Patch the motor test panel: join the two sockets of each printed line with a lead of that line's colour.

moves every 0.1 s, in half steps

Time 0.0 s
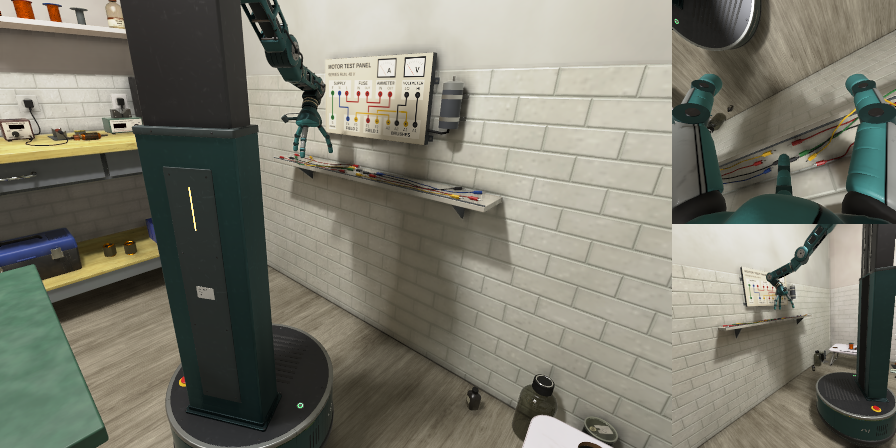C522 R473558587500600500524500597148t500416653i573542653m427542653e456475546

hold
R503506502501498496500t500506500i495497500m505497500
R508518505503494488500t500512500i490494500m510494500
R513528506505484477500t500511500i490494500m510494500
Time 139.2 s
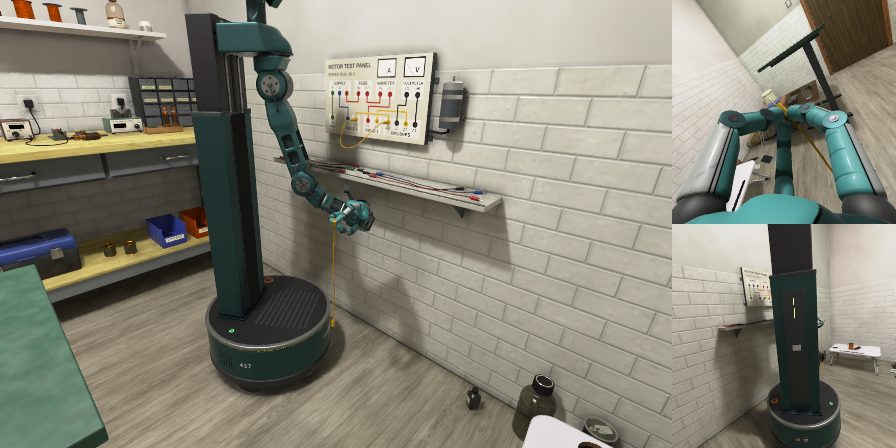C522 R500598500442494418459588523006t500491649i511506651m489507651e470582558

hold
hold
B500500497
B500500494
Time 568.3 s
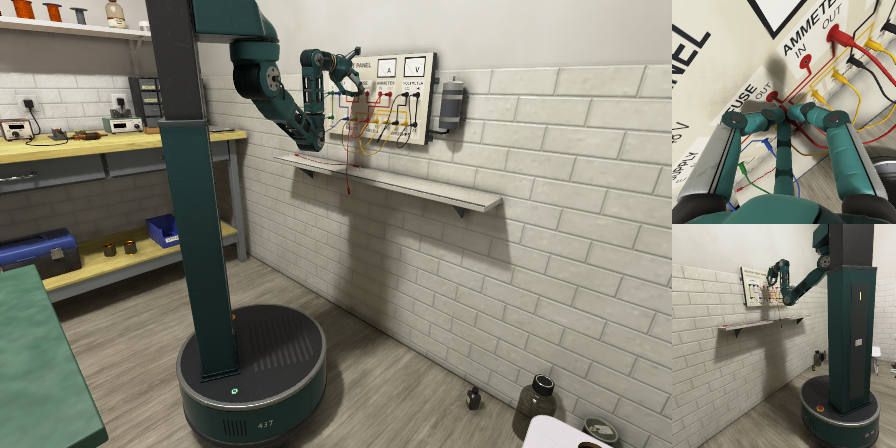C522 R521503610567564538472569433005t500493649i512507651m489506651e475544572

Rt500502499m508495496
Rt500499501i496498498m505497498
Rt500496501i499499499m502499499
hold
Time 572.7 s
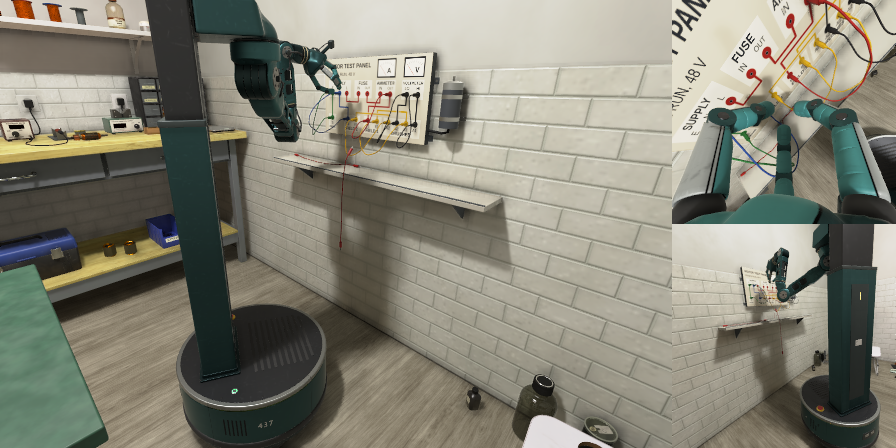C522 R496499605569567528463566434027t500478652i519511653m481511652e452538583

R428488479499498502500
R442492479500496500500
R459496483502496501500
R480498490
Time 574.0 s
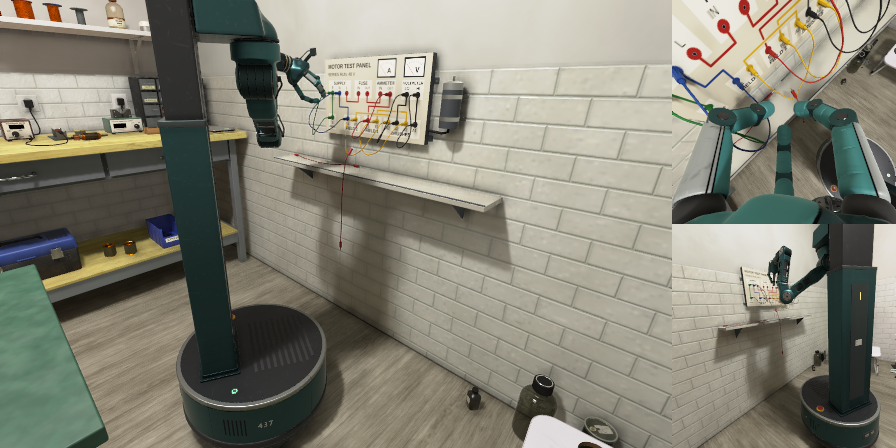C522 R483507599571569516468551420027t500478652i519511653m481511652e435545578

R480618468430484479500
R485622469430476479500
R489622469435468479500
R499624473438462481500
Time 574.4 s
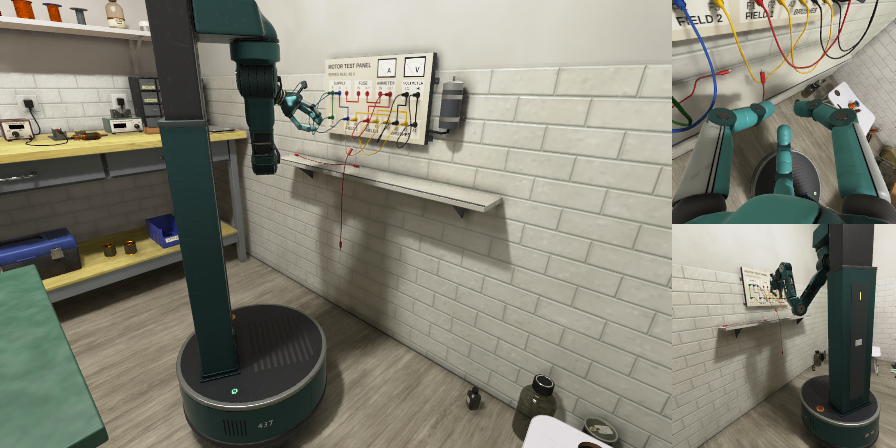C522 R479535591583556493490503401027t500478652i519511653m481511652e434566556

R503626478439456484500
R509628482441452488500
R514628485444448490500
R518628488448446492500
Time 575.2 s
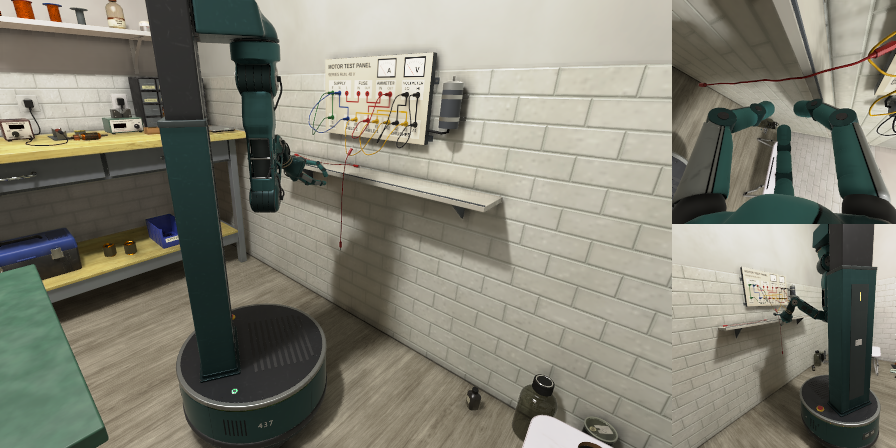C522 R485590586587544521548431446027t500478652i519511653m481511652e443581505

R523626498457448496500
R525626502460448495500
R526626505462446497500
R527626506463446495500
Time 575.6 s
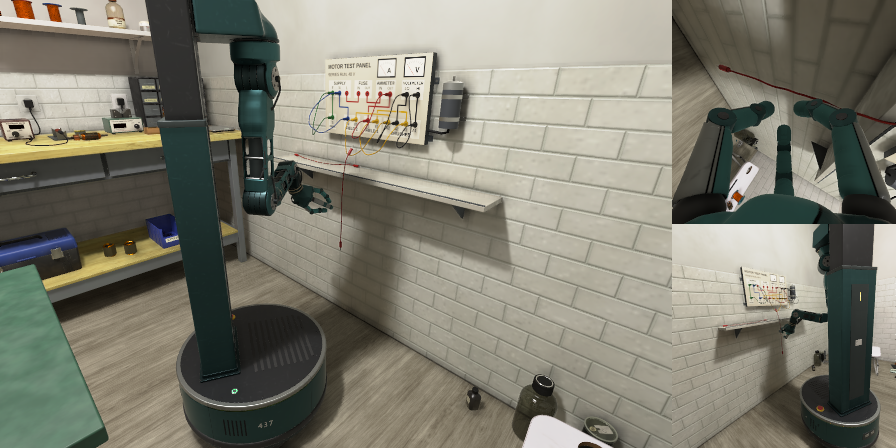C522 R490618587578550538558419490027t500478652i519511653m481511652e441580499

R529624507464446496500
R529620507466448497500
R526612508468450498500
R519592503474458500500
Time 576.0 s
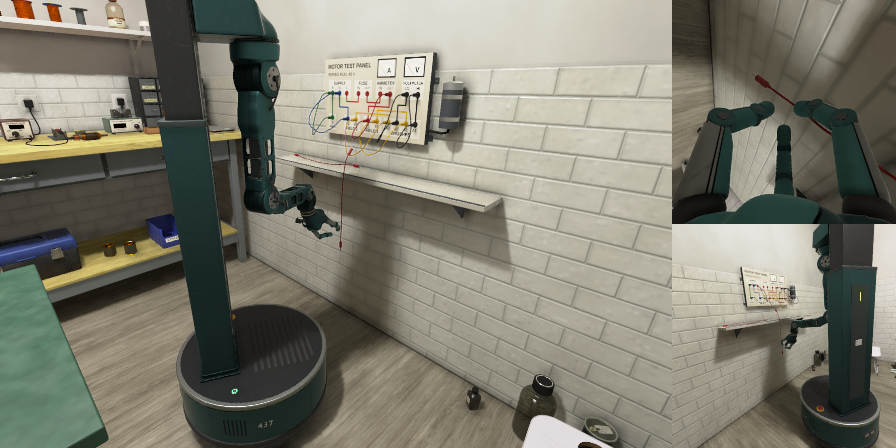C522 R495641588564558550552419527027t500478652i519511653m481511652e442581506

R513568502480468501500
R507536500490482501500
hold
R498500499
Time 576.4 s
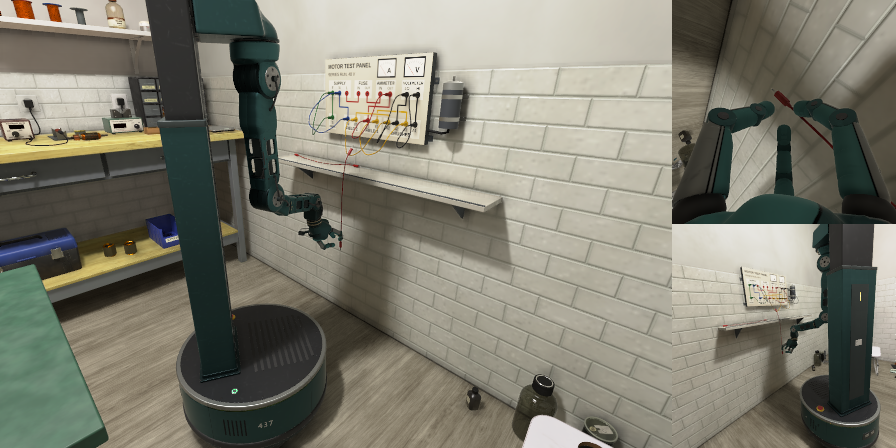C522 R498653589554564555545423545027t500478652i519511653m481511652e444581510

hold
R500500500
hold
hold
R507504507498498499500t500501500i499500500m501500500
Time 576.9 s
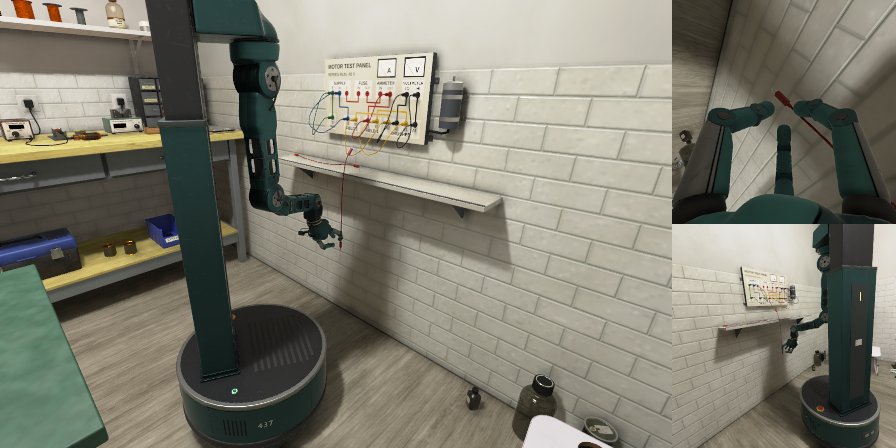C522 R498653589554564555545423545027t500478652i519511653m481511652e444581510

R513510516t500503500i497498500m502499500
R519518522t500502499i497498499m503498499
R522522524499500502500t500505498i492496497m507496497
R522520521t500501500i499499500m501499500
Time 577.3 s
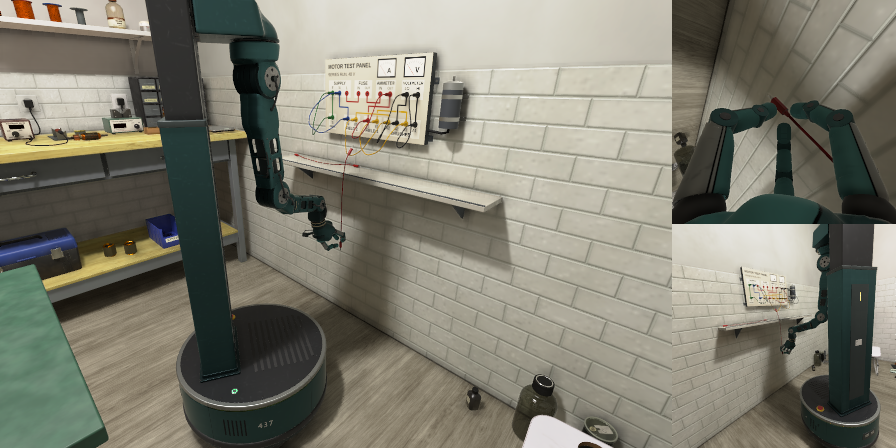C522 R502657593553564555545423546017t500482651i514508651m486508651e448581516

R515516517t500503499i496498498m504498498
R507510507t500499501i502501501m498501501
Rt500501500i498499500m501499500
R500500500t500504499i495497498m505497498
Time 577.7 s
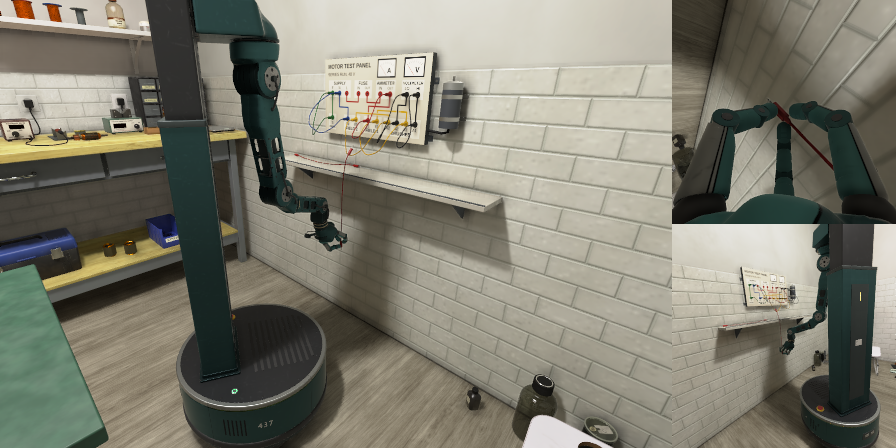C522 R503659595553564555545424546016t500483652i513508651m486508651e450580520

Rt500500501i500500501m500500501
Rt500503499i497498499m503498499
Rt500505498i493496497m507496497
Rt500509496i490494494m510494494
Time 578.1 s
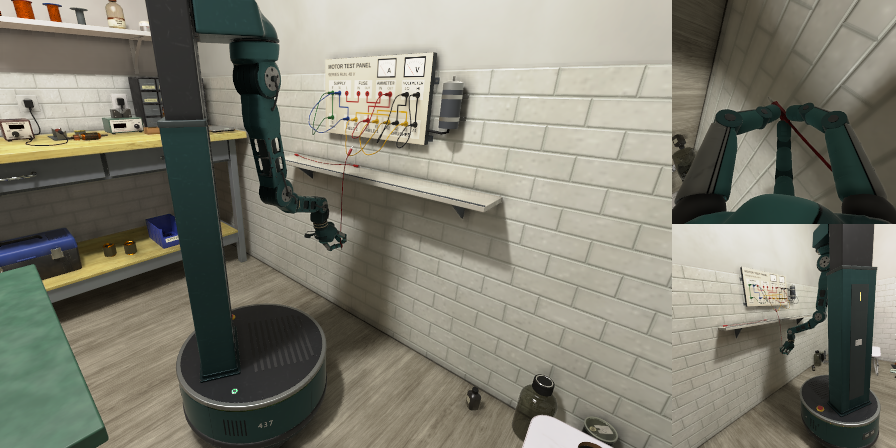C522 R503659595553565555545424546007t500487650i509505650m490506650e450580520

Ri492495496m508495496
Ri492496496m507496496
hold
hold
R495496497m508496496
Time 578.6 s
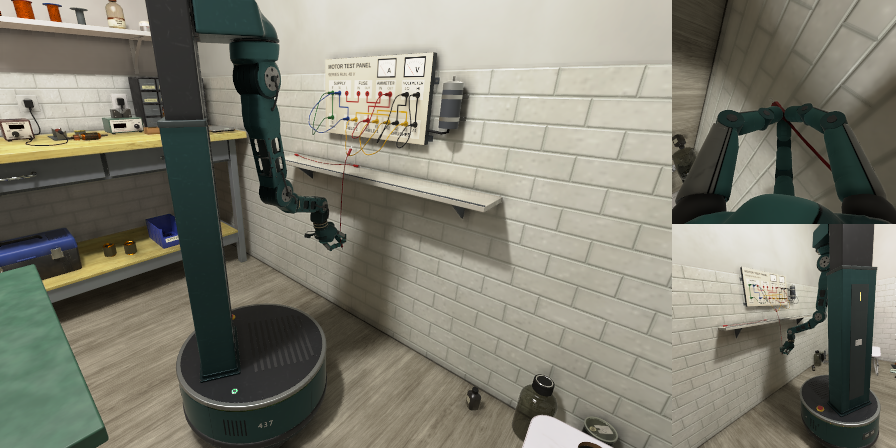C522 R503659595553565555545424546005t500489650i509505650m490506650e450580520

R488490492
R478476490506504499500
R468460491514508497500
R457438496521514497500
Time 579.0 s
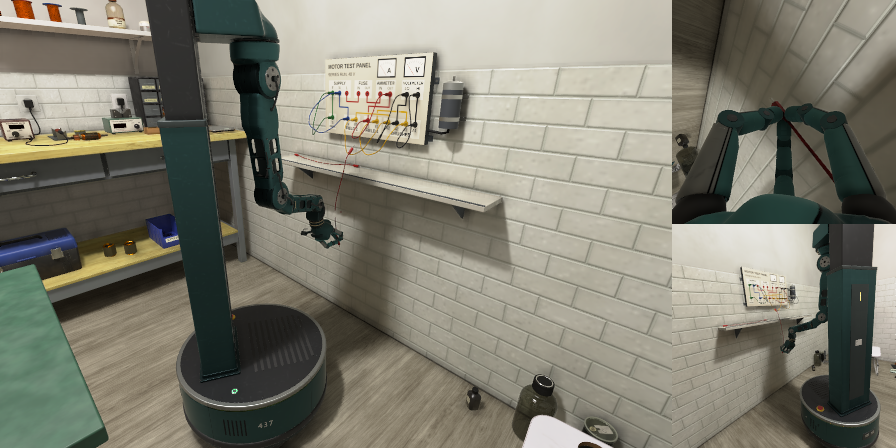C522 R499654593555562556546421541005t500489650i509505650m491505650e446581514

R451420502527518499500
R447408504532518502500
R445402504536518504500
R443400506537516505500
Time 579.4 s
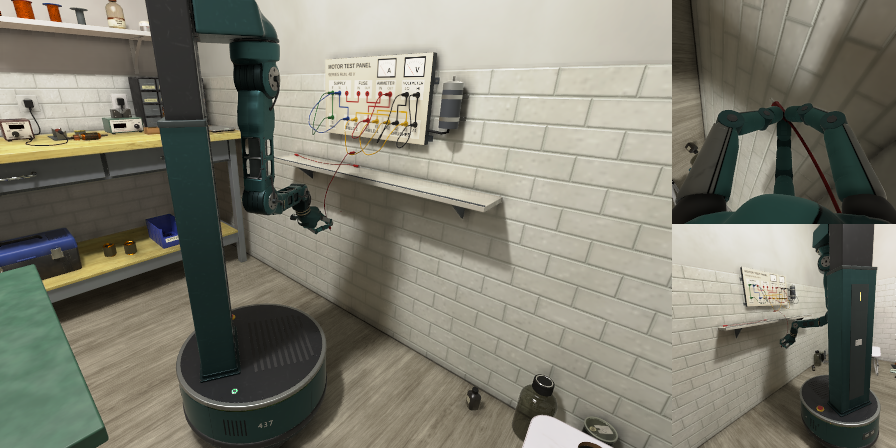C522 R488635594563550560551415517004t500489649i509505650m491505650e440580500

R447398508538514508500
R449396509538514508500
R449398512538512508500
R452398514538512511500
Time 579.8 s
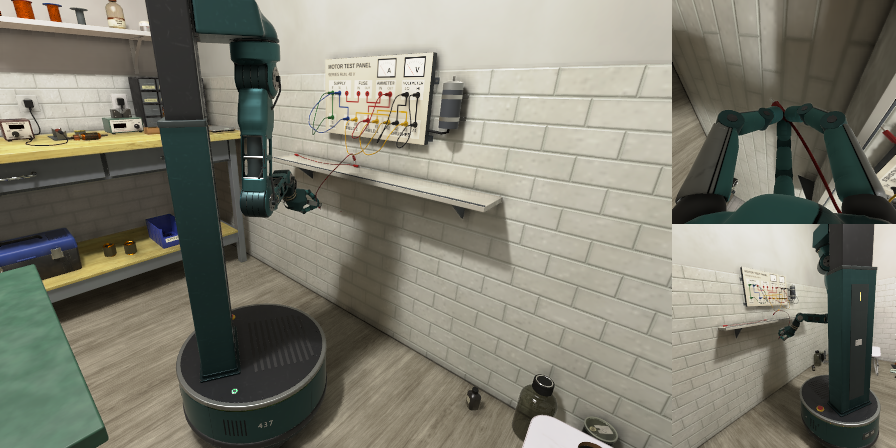C522 R478615595566538564555417492004t500489649i509505650m491505650e441579491

R456396517539510513500
R456396519542510513500
R460398521542510513500
R460396524542508516500
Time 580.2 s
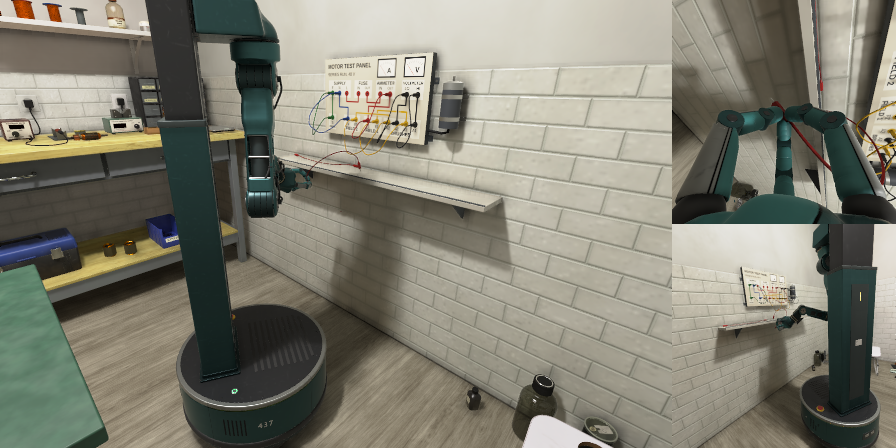C522 R469593599569525568561429465004t500489649i509505650m491505650e445579489

R462396525542508516500
R462394525542508516500
R465394525543508514500
R471392522543510514500
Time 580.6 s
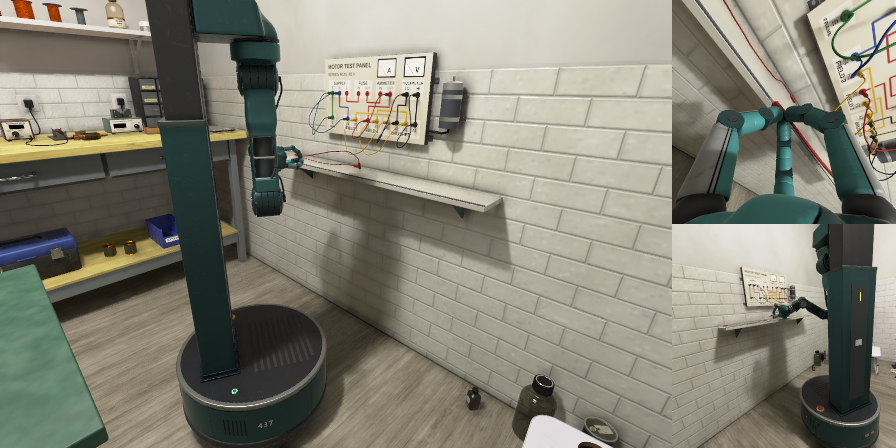C522 R460569604571512570565452442004t500489649i509505650m491505650e447580496

R478392519543512514500
R486390515545514515500
R493388510547514516500
R503388502550516516500
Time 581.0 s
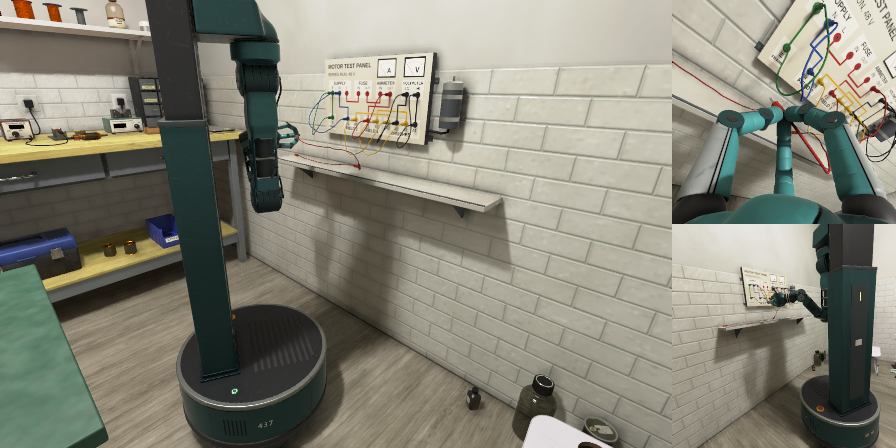C522 R456542608577497563562486423004t500489649i509505650m491505650e443581509

R514390497551520514500
R523390491549522513500
R529390488549522513500
R533392486549520513500
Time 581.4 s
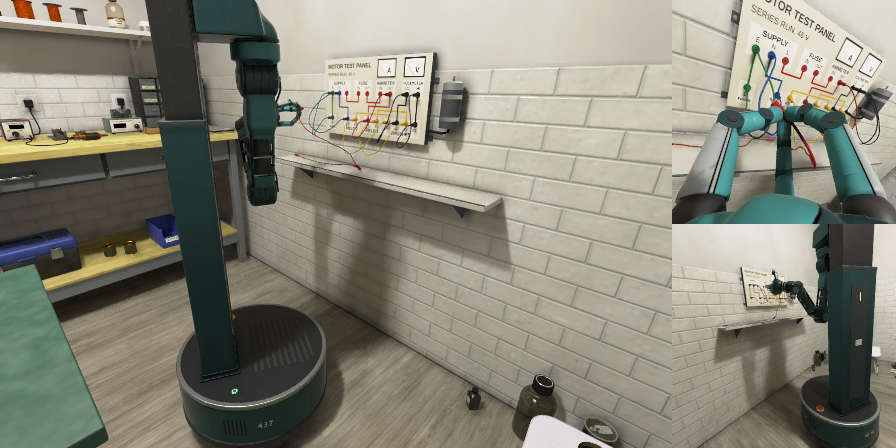C522 R461518606587486547549522416004t500489649i509505650m491505650e437580523

R535394482549520513500
R539394480549520513500
R541398481547518512500
R543404482545514512500
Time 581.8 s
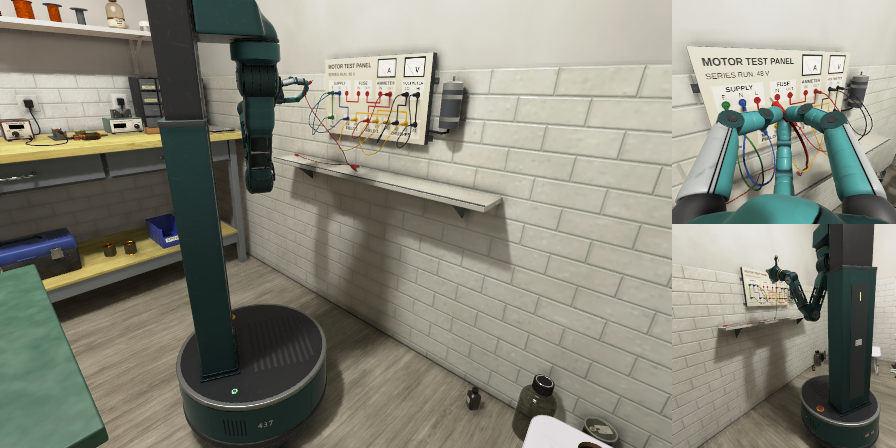C522 R468499602593482531535552422004t500489649i509505650m491505650e432574541

R544412481542512513500
R545422479539510513500
R544430481536506511500
R544436481533504512500
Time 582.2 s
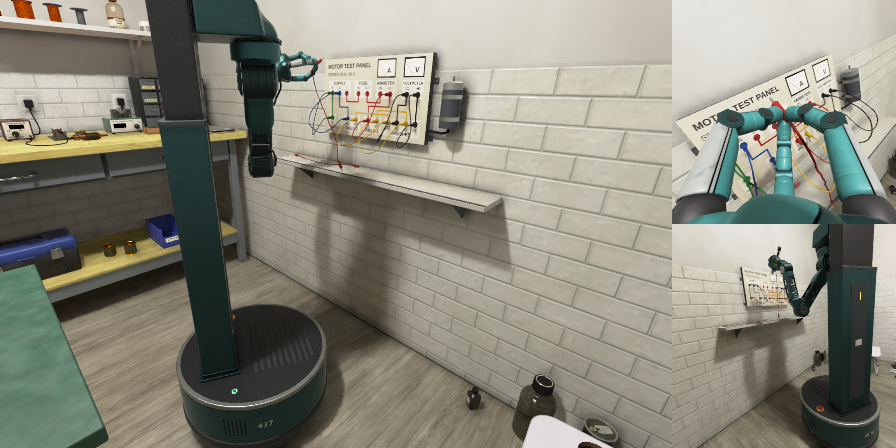C522 R479479597597485517522578442004t500489649i509505650m491505650e431564558

R545442479531502511500
R546444477531500511500
R547446476531498508500
R545450475529496507500
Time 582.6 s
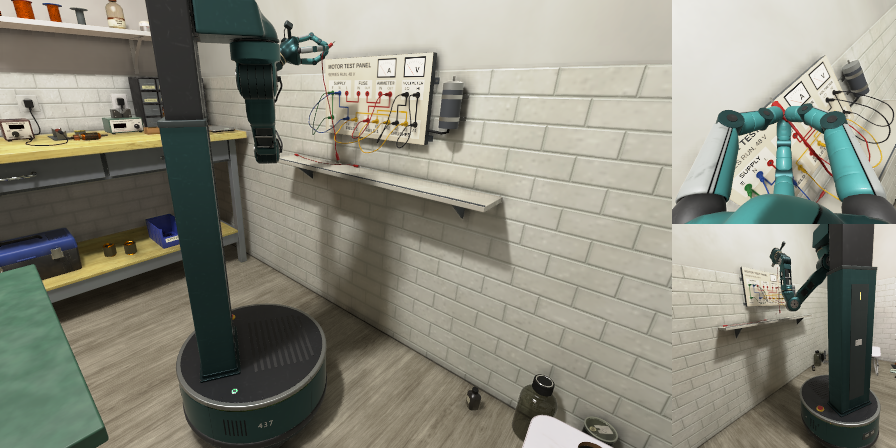C522 R488468593599489513515590459004t500489649i509505650m491505650e436554571

R540456476527496506500
R532464480521498504500
R521474485515498503500
R512486493
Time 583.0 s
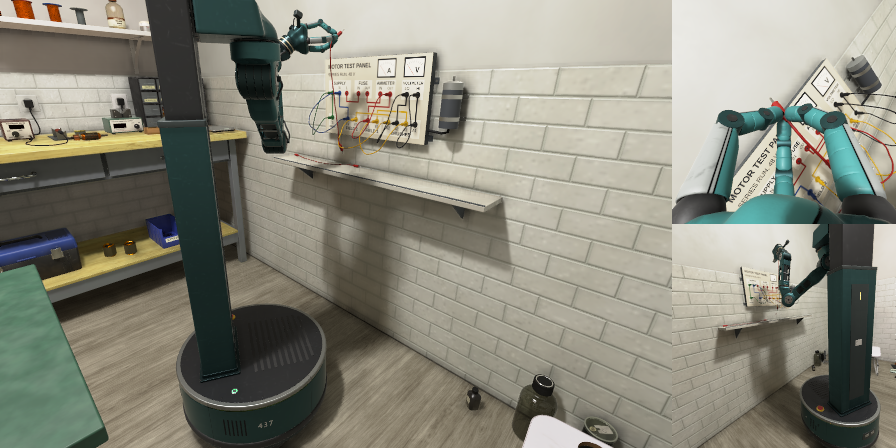C522 R496459588599491514512597477004t500489649i509505650m491505650e441547577

hold
hold
R498500499
hold
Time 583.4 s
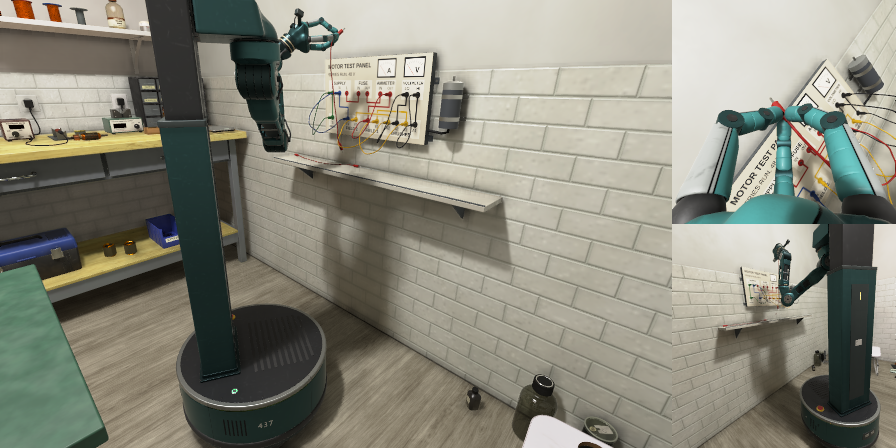C522 R497458588599491514512597478004t500489649i509505650m491505650e442547578

hold
hold
hold
R504502505499498497500
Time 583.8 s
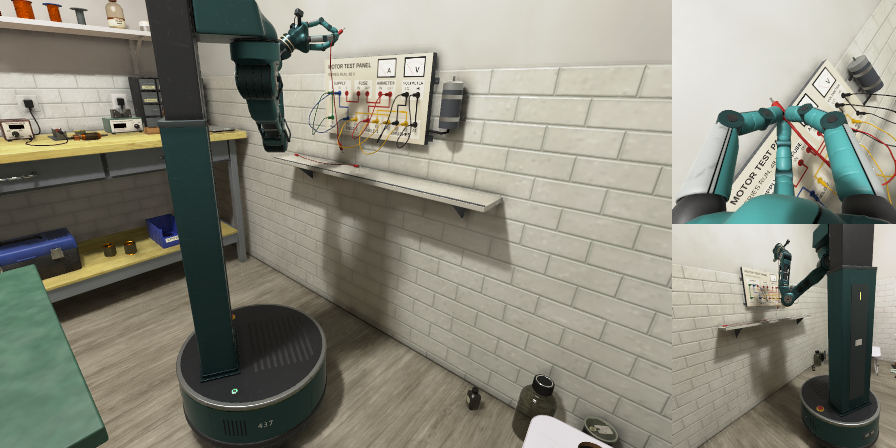C522 R496458588599491514512597477004t500489649i509505650m491505650e442547578

R510506511499496494500
R516512520495494490500
R522518529493492486500
R528524535489490483500
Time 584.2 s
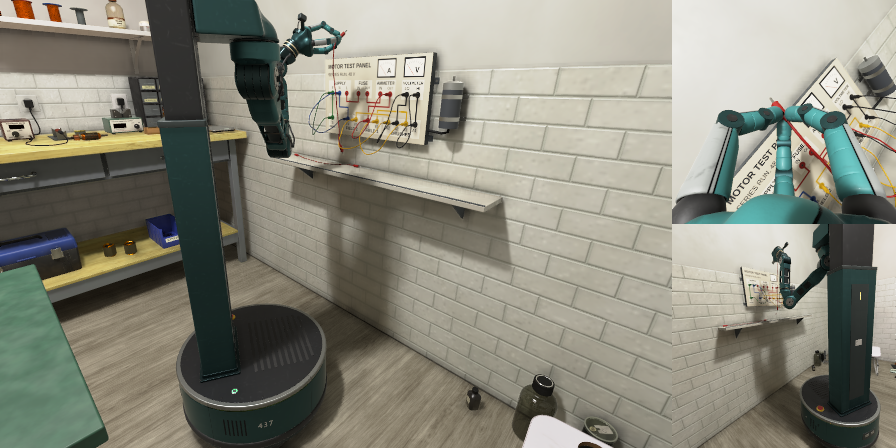C522 R499460592597484518520595475004t500489649i509505650m491505650e447552573

R531528540489488481500
R533528541490488482500
R536528540493490486500
R538524541495492490500
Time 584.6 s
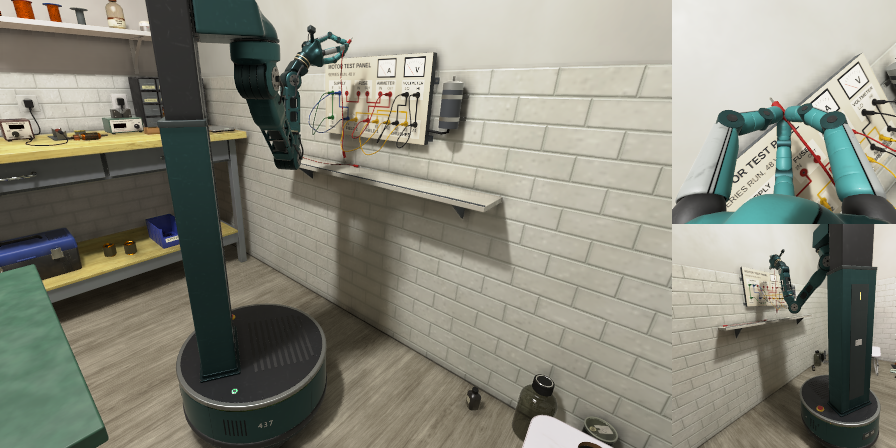C522 R506466601593474527534589471004t500489649i509505650m491505650e455561563

R539520540497494493500
R538514537
R536510536498498499500
R529508529
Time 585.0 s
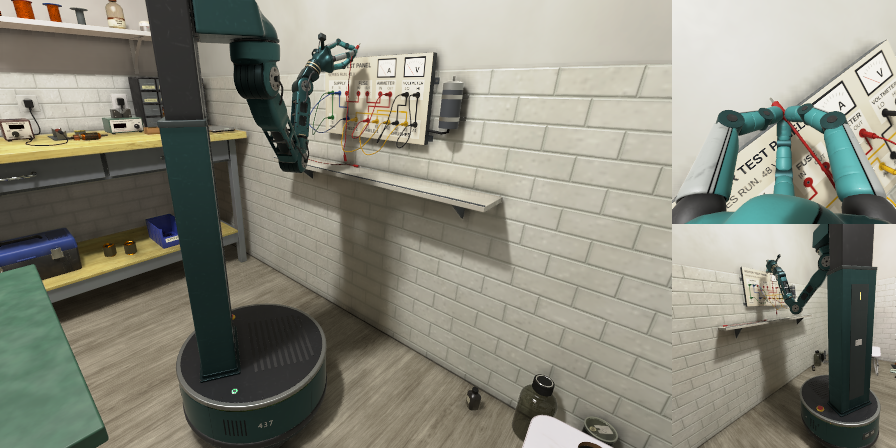C522 R514469609591472530537588470004t500489649i509505650m491505650e460562561

R520506520
R511504509
hold
R500500500
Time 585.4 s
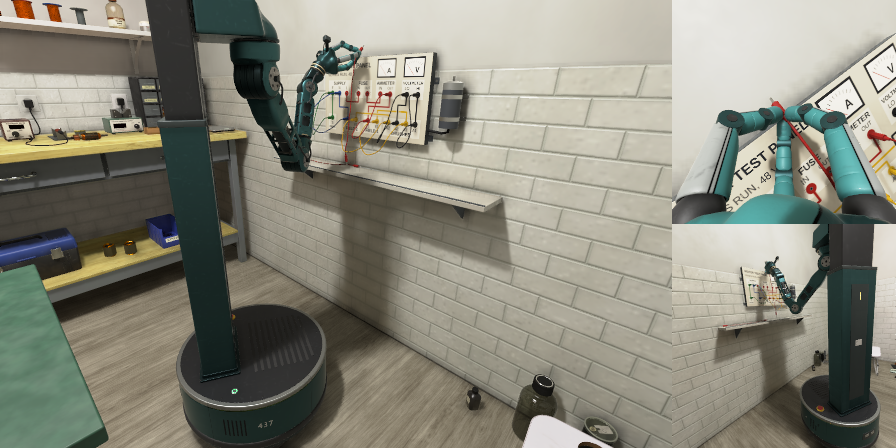C522 R517470612591472531537588470004t500489649i509505650m491505650e461561561

hold
hold
hold
R500500500
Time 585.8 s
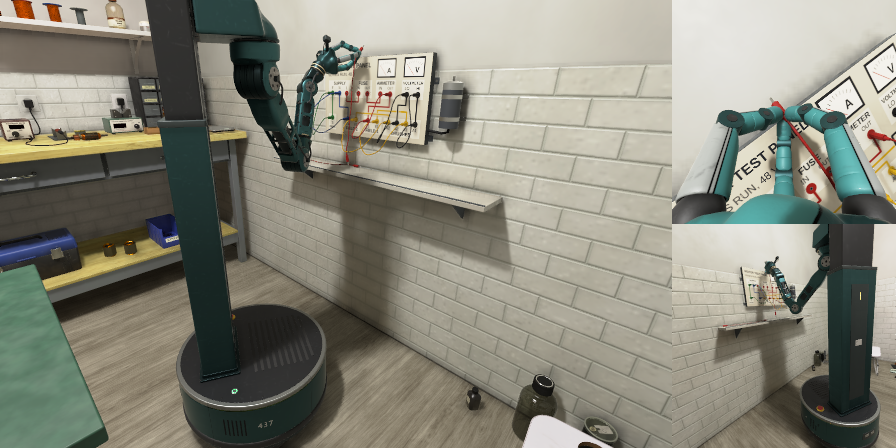C522 R517470612591472531537588470004t500489649i509505650m491505650e462561561

hold
hold
hold
hold
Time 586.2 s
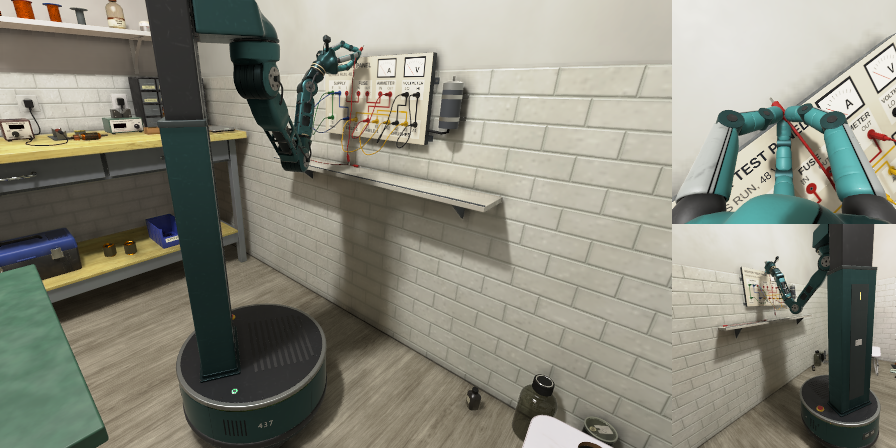C522 R517470612591472531537588470004t500489649i509505650m491505650e462561561

hold
hold
hold
hold
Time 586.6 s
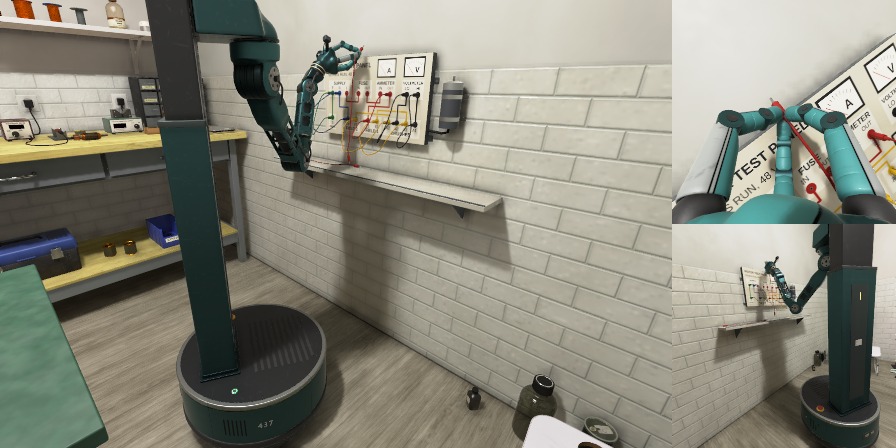C522 R517470612591472531537588470004t500489649i509505650m491505650e462561561

R500490500
R500480500
R500462500
R500448500
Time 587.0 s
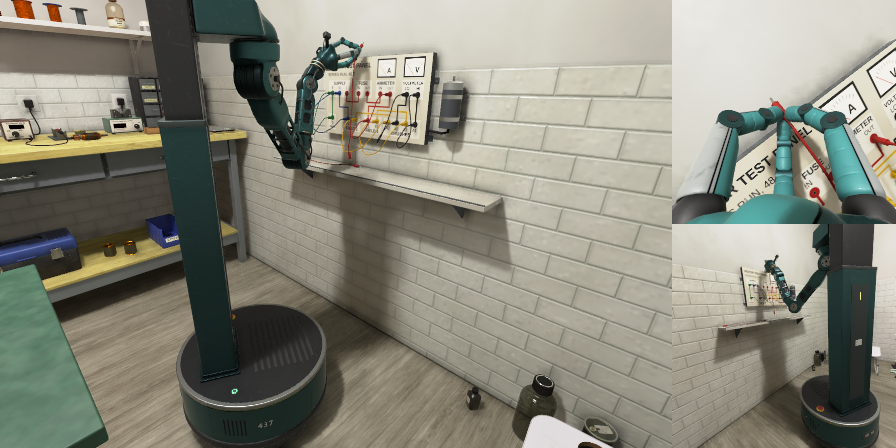C522 R517466612591472531537588470004t500489649i509505650m491505650e463558564

R500438500
R500434500
R499432497
R494434494501502503500
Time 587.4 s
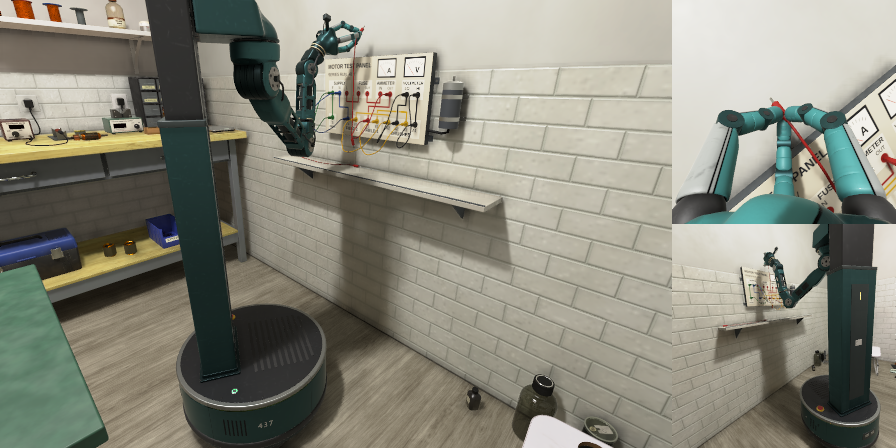C522 R517452612591472531537588470004t500489649i509505650m491505650e466548573

R485446486504504505500
R474462474506506509500
R462480459507510514500
R453496448511514519500
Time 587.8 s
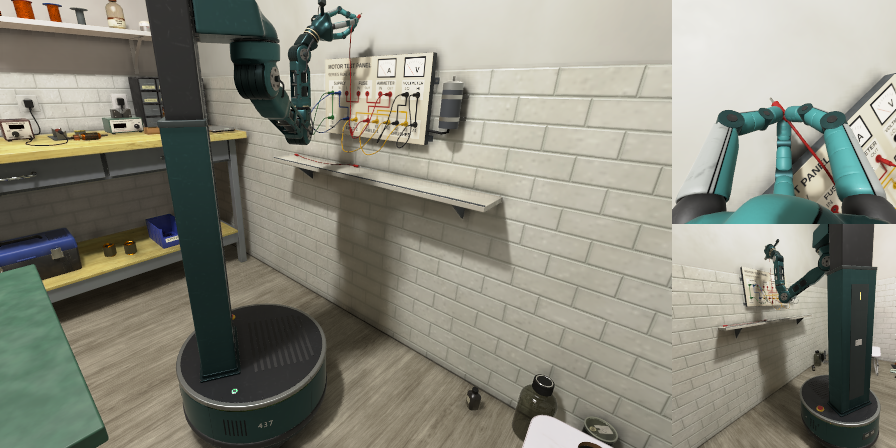C522 R513444606594477525530591472004t500489649i509505650m491505650e462539581

R447508442513514520500
R447516442511512519500
R452524445507510514500
R459532449505508510500
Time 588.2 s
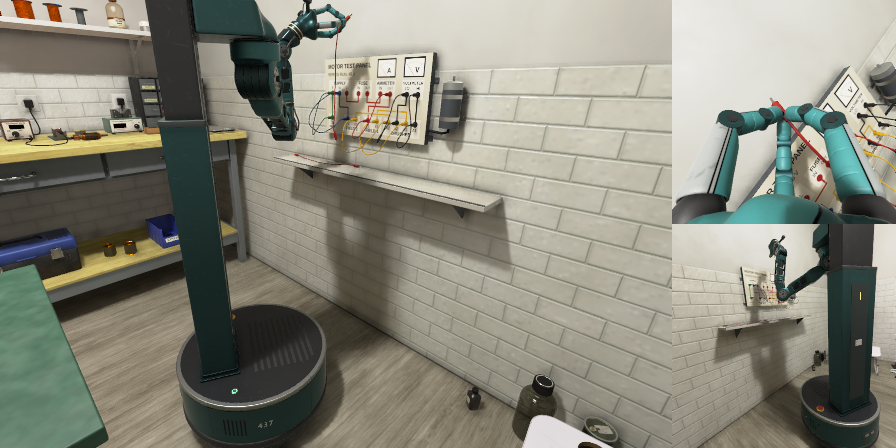C522 R502447594598488516515596477004t500489649i509505650m491505650e448537584

R469532460503504507500
R477528473
R490516486
hold
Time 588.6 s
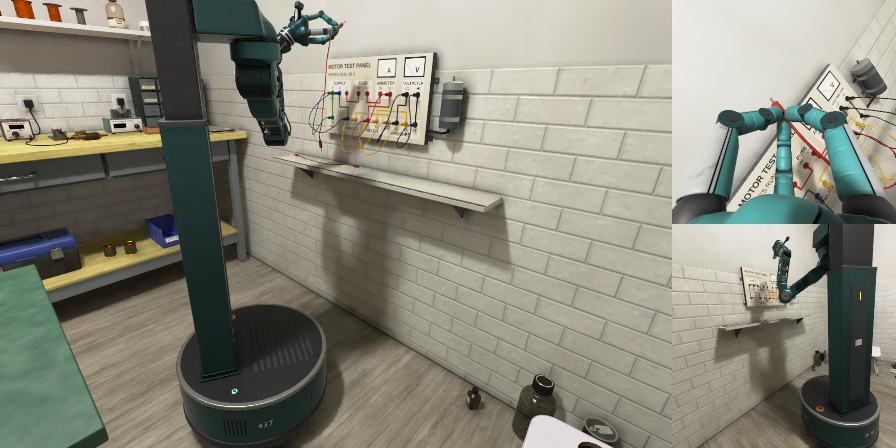C522 R497453588599491514512597478004t500489649i509505650m491505650e442541581

hold
hold
hold
hold
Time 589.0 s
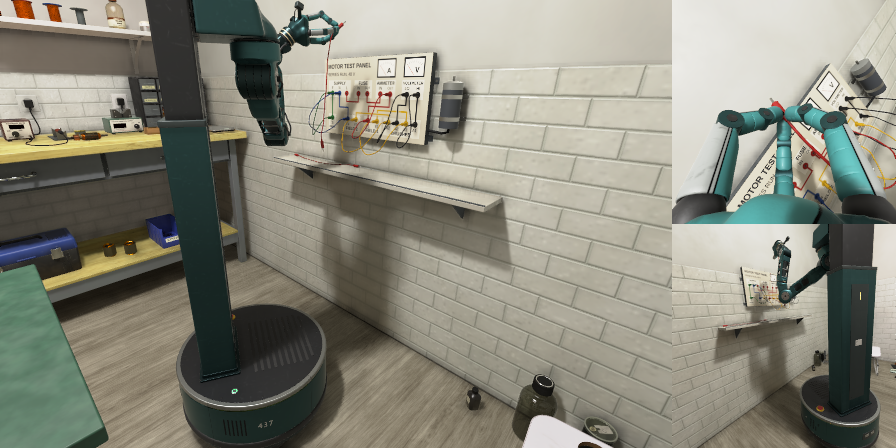C522 R497453588599491514512597478004t500489649i509505650m491505650e442541581

hold
hold
hold
hold
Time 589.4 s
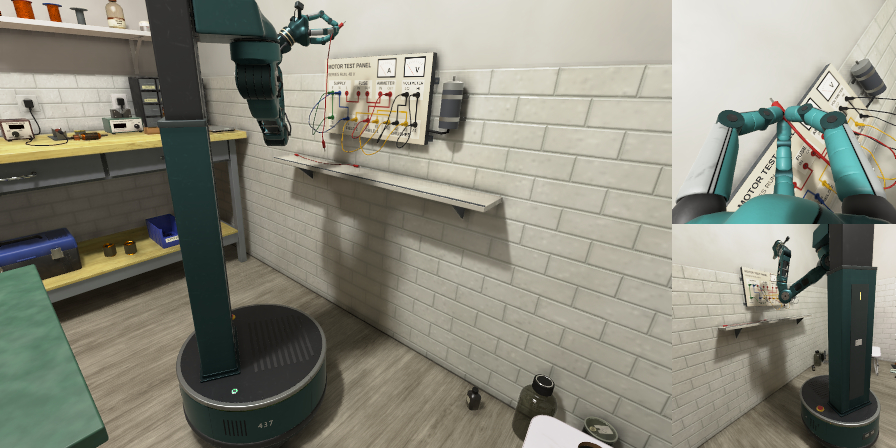C522 R497453588599491514512597478004t500489649i509505650m491505650e442541581

R500512500497500505500
R503528502492502512500
R506548506489502521500
R508568510483502530500
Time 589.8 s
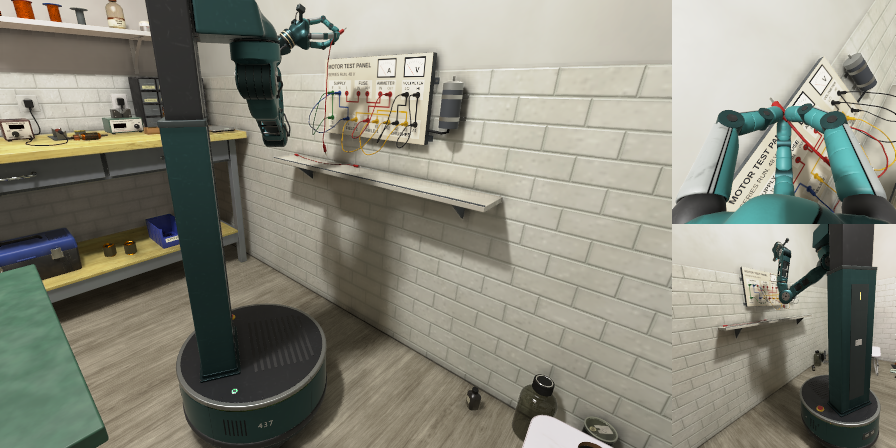C522 R497457588599497513506596474004t500489649i509505650m491505650e441542581

R510588511480500537500
R514600512477498542500
R519604515476494544500
R525600521477490542500
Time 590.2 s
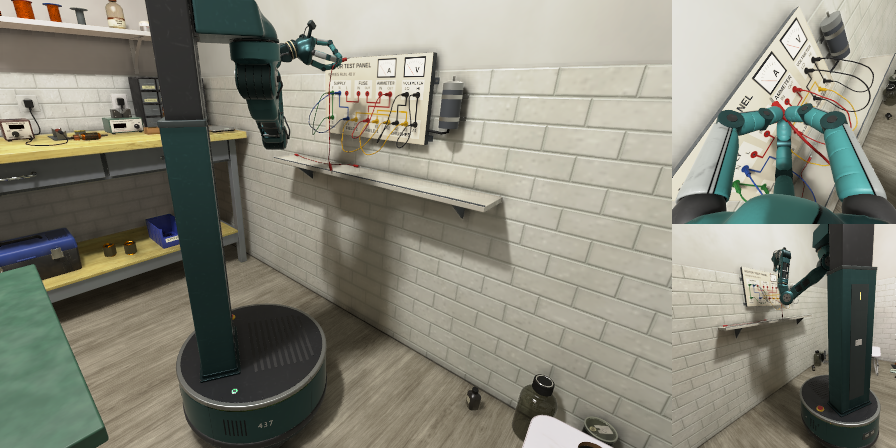C522 R500481591595530512477588458004t500489649i509505650m491505650e442545579

R535590530482482538500
R547578538485474533500
R555560543490466527500
R557544544495462518500
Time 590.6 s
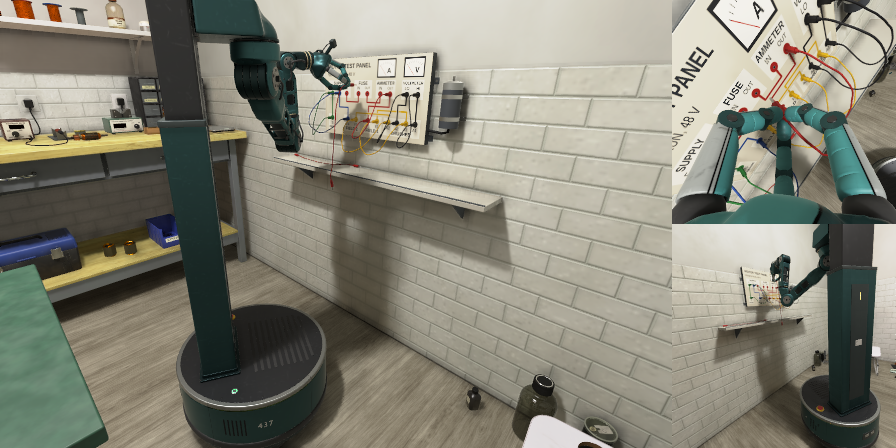C522 R509498599581554523467575443004t500489649i509505650m491505650e456546577

R553530539500464512500
R543520533503470507500
R532514524505480503500
R522510517504488501500
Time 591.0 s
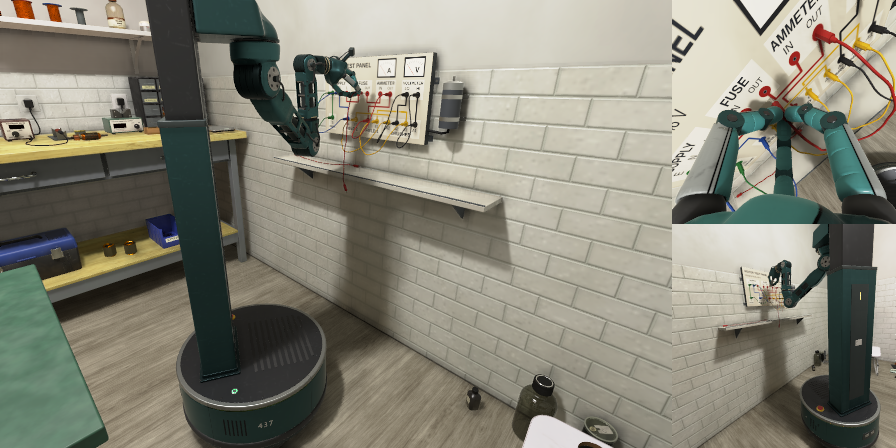C522 R518504607571558539474573437004t500489649i509505650m491505650e471549570

R511506509
hold
hold
hold
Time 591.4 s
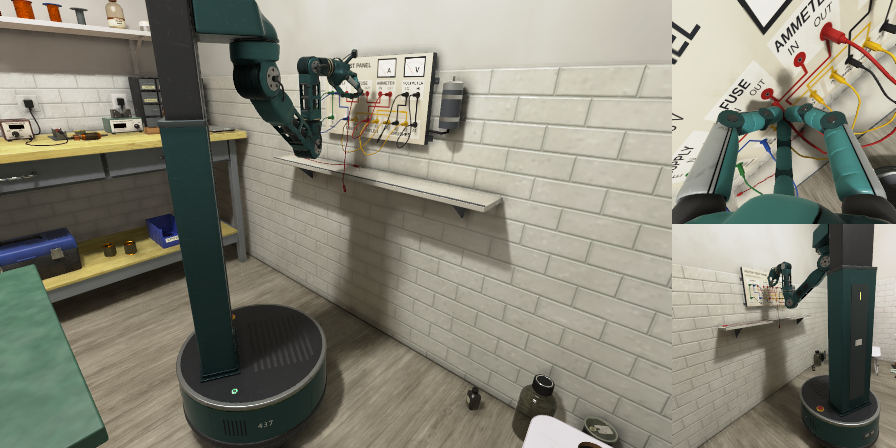C522 R520505608571558541476574437004t500489649i509505650m491505650e472550568

hold
hold
hold
R503498502
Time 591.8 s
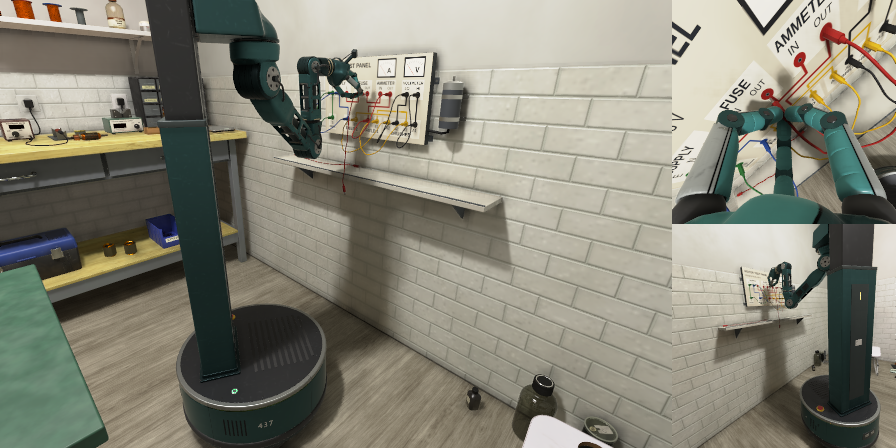C522 R520505608571558541476574437004t500489649i509505650m491505650e472550568

R505496503501500503500
R505498503
R503500502
R502500501
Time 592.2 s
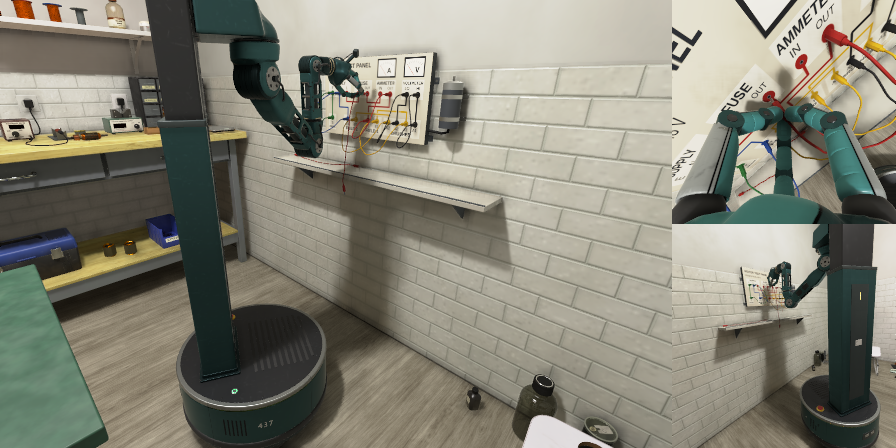C522 R521504609570559541475574437004t500489649i509505650m491505650e473549569

hold
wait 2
R502500501
R504500505
R506500506
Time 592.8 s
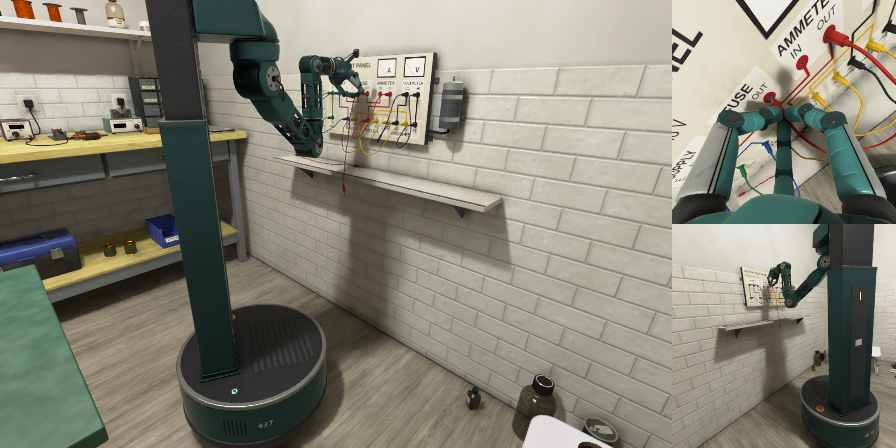C522 R521504609570559541475574437004t500489649i509505650m491505650e473549569

R505500503
R503500502
hold
hold
